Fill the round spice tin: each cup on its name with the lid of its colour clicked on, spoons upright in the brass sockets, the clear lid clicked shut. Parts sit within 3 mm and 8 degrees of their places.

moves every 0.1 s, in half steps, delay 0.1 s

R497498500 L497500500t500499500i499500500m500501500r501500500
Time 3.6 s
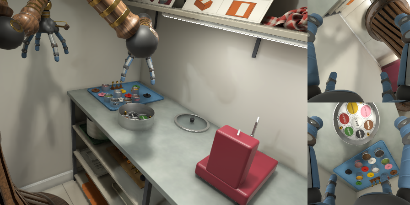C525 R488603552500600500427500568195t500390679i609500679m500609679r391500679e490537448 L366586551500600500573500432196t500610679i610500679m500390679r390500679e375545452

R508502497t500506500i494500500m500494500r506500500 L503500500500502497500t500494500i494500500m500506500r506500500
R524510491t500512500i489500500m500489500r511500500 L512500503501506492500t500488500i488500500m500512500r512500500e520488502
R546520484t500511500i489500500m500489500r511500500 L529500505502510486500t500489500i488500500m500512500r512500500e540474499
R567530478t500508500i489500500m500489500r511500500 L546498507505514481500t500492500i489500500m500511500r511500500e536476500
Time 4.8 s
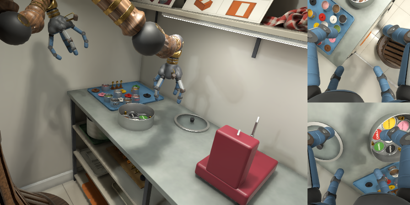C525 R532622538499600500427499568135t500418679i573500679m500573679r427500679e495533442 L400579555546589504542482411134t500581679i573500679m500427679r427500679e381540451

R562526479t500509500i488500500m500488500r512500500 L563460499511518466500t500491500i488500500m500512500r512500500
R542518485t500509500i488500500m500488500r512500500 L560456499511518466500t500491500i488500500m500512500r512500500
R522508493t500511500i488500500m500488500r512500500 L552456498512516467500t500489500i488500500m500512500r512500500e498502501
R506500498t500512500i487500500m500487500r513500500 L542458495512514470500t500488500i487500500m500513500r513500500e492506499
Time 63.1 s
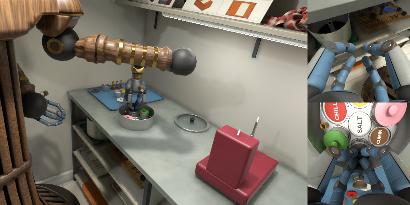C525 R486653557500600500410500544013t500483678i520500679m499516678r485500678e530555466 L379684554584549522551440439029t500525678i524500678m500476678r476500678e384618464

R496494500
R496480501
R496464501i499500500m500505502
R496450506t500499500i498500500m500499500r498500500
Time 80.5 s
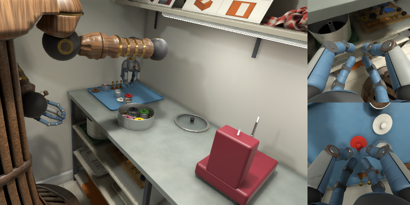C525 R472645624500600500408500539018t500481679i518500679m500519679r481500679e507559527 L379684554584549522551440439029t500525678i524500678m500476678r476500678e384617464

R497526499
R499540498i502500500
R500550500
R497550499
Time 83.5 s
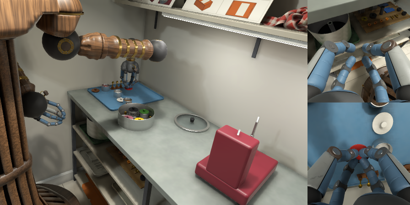C525 R470646625500600500408500539010t500486678i515500678m500515678r485500678e506561528 L379684554584549522551440439029t500525678i524500678m500476678r476500678e384617464

R425476528e464492544
R412486533e455498550
R408494534e447502556
R406496533e442506555
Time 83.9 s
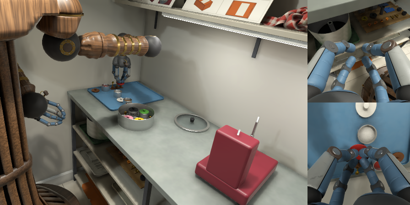C525 R453641632500600500408500539010t500486678i515500678m500515678r485500678e499558537 L379684554584549522551440439029t500525678i524500678m500476678r476500678e384618464

R407500532e440506554
R415502529e442506549
R426502525e449504540
R447504519
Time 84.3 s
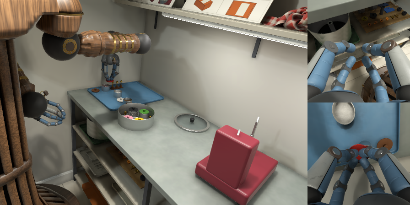C525 R434642639500600499408500539010t500486678i515500678m500515678r485500678e486558548 L379684554584549522551440439029t500525678i524500678m500476678r476500678e384617464

R466506511
R484504504
hold
hold
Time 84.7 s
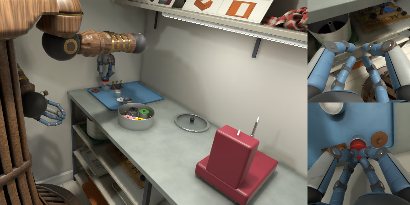C525 R428643641500600500408500539010t500486678i515500678m500515678r485500678e480559552 L379684554584549522551440439029t500525678i524500678m500476678r476500678e384618464

hold
R499516498
R501534497
R499538498
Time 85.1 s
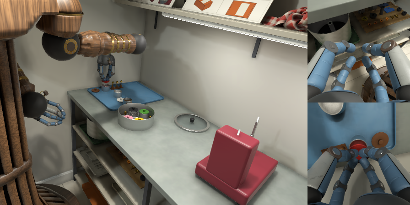C525 R428646641500600500408500539010t500486678i515500678m500515678r485500678e481560552 L379684554584549522551440439029t500525678i524500678m500476678r476500678e384618464

R499530498
R499522498
R499518498
R497516499
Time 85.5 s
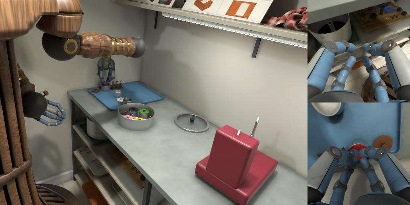C525 R429653641500600500408500539010t500486678i515500678m500515678r485500678e480565552 L379684554584549522551440439029t500525678i524500678m500476678r476500678e384618464

R497516499e494504502
R497518499
hold
hold
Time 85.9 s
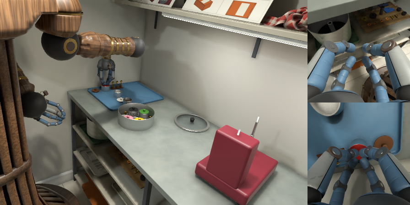C525 R429653641500600500408500539010t500486678i515500678m500515678r485500678e480565552 L379684554584549522551440439029t500525678i524500678m500476678r476500678e384617464

hold
R497496499
R497476499
R497444497
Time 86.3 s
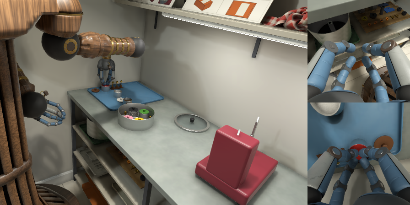C525 R429653641500600500408500539010t500486678i515500678m500515678r485500678e479565552 L379684554584549522551440439029t500525678i524500678m500476678r476500678e384618464

R498422494e510456498
R506424487502502499500
R513438478500504500500
R529456460498506501500
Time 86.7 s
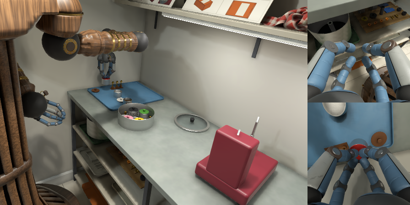C525 R430638639500600501408500540010t500486678i515500678m500515678r485500678e483557551 L378683554584549522551440439029t500525678i524500678m500476678r476500678e384617464

R544468442498508501500
R553480427500510500500e566486444
R558488419500512500500e567488437
R561494416498514501500e568496428
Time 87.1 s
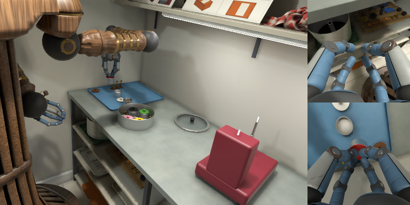C525 R440632626500600501411500546010t500486678i515500678m500515678r485500678e495553541 L379684554584549522551440439029t500525678i524500678m500476678r476500678e384618464

R561498416498514501500e563500426
R561500416497514499500e558502423
R559500416497516499500e555498420
R559500416498516501500e552498415
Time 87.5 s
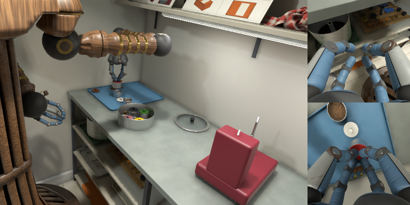C525 R454631607501600501417500556010t500486678i515500678m500515678r485500678e510552523 L379683554584549522551440439029t500525678i524500678m500476678r476500678e384617464

R560498418498516501500e547502413
R560496418498516501500e540498415
R559498416498516501500e539496407
R559500416498516501500e533498405
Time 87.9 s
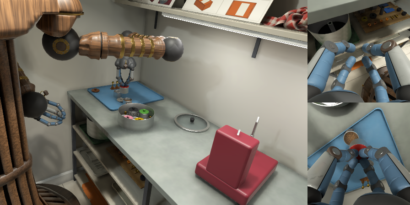C525 R468631589500600501425499566010t500486678i515500678m500515678r485500678e521551503 L379684554584549522551440439029t500525678i524500678m500476678r476500678e384617464

R560496418497516499500
R560498418497516499500
R559500416498516501500
R559498416498514501500e513492398
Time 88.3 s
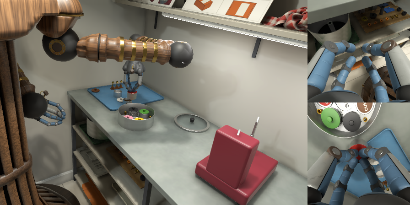C525 R482632570500600501434499575010t500486678i515500678m500515678r485500678e528551481 L379684554584549522551440439029t500525678i524500678m500476678r476500678e384618464

R559498416499512498500
R560498418499512498500
R558498419498512501500
R554500425498508501500e493492412
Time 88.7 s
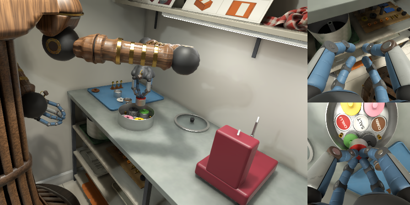C525 R496632552500600501441499581010t500486678i515500678m500515678r485500678e530550456 L379684554584549522551440439029t500525678i524500678m500476678r476500678e384618464

R547504434497506499500
R535506452
R521508470
R507506486500500500500
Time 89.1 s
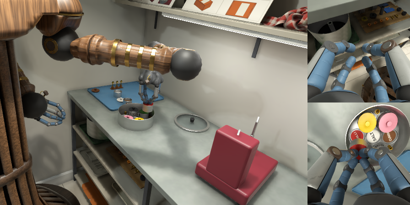C525 R506633539500600500444500583010t500486678i515500678m500515678r485500678e528550439 L379684554584549522551440439029t500525678i524500678m500476678r476500678e384618464

hold
hold
R497496499499500498500
R497500499
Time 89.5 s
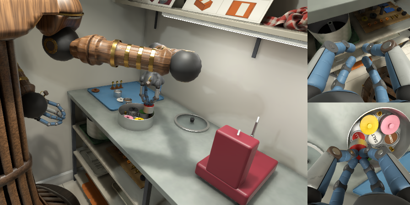C525 R507634538500600500444500583010t500486678i515500678m500515678r485500678e528550437 L379684554584549522551440439029t500525678i524500678m500476678r476500678e384618464

R496512500
R495528498
R497546499
R497556499e500528504
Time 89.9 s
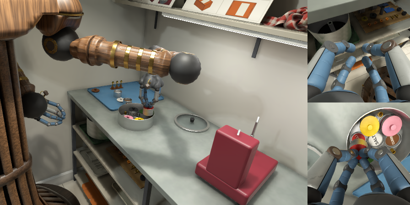C525 R506639538500600500444500583010t500486678i515500678m500515678r485500678e528552437 L379684554584549522551440439029t500525678i524500678m500476678r476500678e384618464

R497552499
R497540499499500498500
R497526499
R497516499
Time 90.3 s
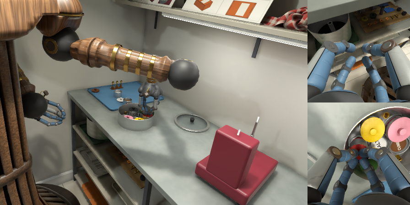C525 R507650538501600499444501583010t500486678i515500678m500515678r485500678e528558439 L379684554584549522551440439029t500525678i524500678m500476678r476500678e384618464

R497512499
R497510499
R497506499
hold
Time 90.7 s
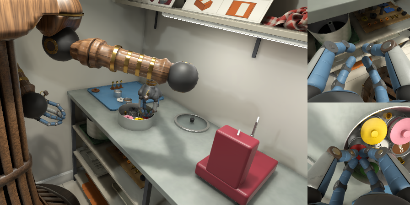C525 R507653538501600500444501583010t500486678i515500678m500515678r485500678e527561439 L379684554584549522551440439029t500525678i524500678m500476678r476500678e384618464

hold
Rt500505497i491500495m500491495r509500495
Rt500501500i499500500m500499500r501500500
R497498499t500499500i501500500m500501500r499500500
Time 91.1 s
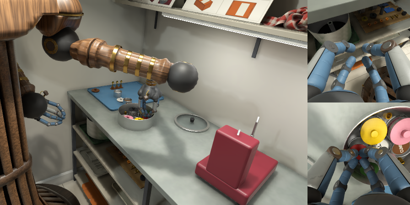C525 R506653538501600500444501583010t500485678i515499678m500516678r485500678e527561439 L379684554584549522551440439029t500525678i524500678m500476678r476500678e384618464

Rt500499500i501500500m500502500r498500500
Rt500498499i502500499r498500499
hold
hold
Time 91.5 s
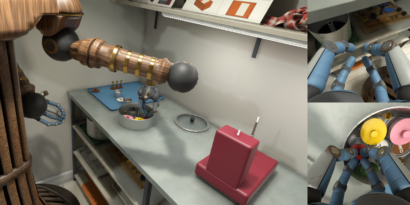C525 R506653538501600500444501583014t500483678i518499679m501517678r484500678e527561439 L379684554584549522551440439029t500525678i524500678m500476678r476500678e384618464

Rm500501500r497500501
hold
R500496500
R500486500m499501500r496499502
R497470499r496499502
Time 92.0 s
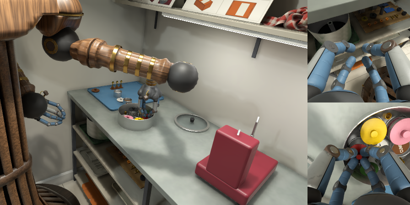C525 R507653538501600500444501583016t500483678i518499678m501518678r484501677e527561439 L379684554584549522551440439029t500525678i524500678m500476678r476500678e384618464

R493454503
R487444510500498500500t500499501i501500501r499500500
R469448525500496500500m500500501r501500500e507470529
R449462546500494500500t500499501r501500500e510478558
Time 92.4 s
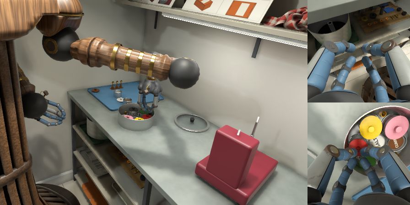C525 R506644539501600500444501583017t500482678i518499678m500519678r481500679e528556439 L379684554584549522551440439029t500525678i524500678m500476678r476500678e384618464

R434478563500490500500i500501500
R427490572500488500500
R422498576500488500500
R422498574500486500500e497506607
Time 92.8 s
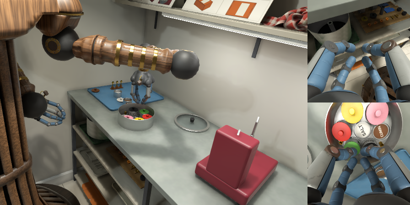C525 R493638552501600500438501579018t500481679i519500679m500519679r481500679e530554457 L379684554584549522551440439029t500525678i524500678m500476678r476500678e384618464

R422498574501486502500r499500500e490506605
R422498574501486502500e484508605
R422500574500484500500e479508605
R422500574502484499500e472512604
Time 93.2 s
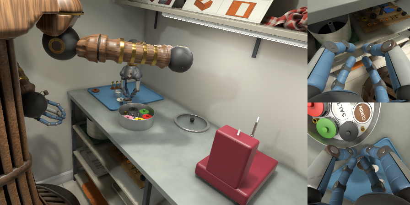C525 R476638569501600499430501572018t500481679i519500679m500519679r481500679e528555481 L379683554584549522551440439029t500525678i524500678m500476678r476500678e384617464

R422496576502484499500e467508601
R422498576503482501500e462504599
R422500574503482501500e458506594
R422498574502484499500e452510592
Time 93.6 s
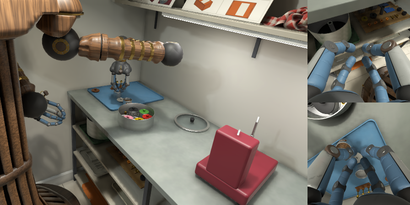C525 R458639586501600499421501562018t500481679i519500679m500519679r481500679e520557505 L379684554584549522551440439029t500525678i524500678m500476678r476500678e384618464

R422498574500486500500e446506592
R422500574501486502500e442504587
R422498574503484501500e438508583
R422498574502486499500e433508580
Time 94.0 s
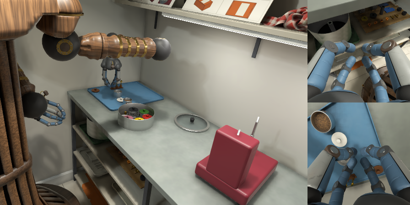C525 R441639603500600498415501552018t500481679i519500679m500519679r480500679e508557526 L379684554584549522551440439029t500525678i524500678m500476678r476500678e384618464

R422500574502488499500e428506578
R422500576502488499500e425500573
R427506572503490501500e428504563
R433514565504492500500
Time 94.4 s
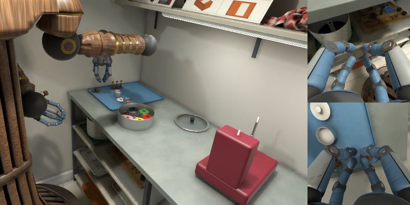C525 R424639620501600498410501543018t500481679i519500679m500519679r480500679e492558544 L379684554584549522551440439029t500525678i524500678m500476678r476500678e384617464

R448522548
R470526527502498499500
R489522511
R496510501
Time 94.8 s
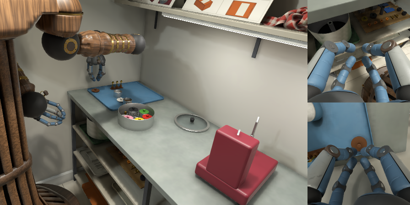C525 R413644632501600499408501539018t500481679i519500679m500519679r480500679e479561553 L378684554584549522551440439029t500525678i524500678m500476678r476500678e384617464

hold
hold
hold
hold
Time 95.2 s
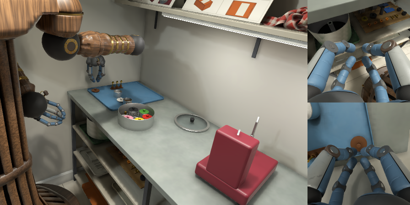C525 R413645632501600499408501539018t500481679i519500679m500519679r480500679e478562553 L379684554584549522551440439029t500525678i524500678m500476678r476500678e384617464

hold
hold
R499498498
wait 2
R499518498t500498500i502500500m500502500r499500500
R499540498e499520496
R499558498503500501500e499526496
